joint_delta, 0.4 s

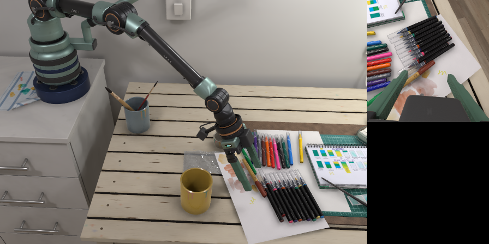R joints -62 81 42 27 -5, 322 605 810, 24 45 -86, 92 -40 5, 80. Camera 868 447 1462, -75 -3 -66, -5 100 0

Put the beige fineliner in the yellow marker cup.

R502549441501495500
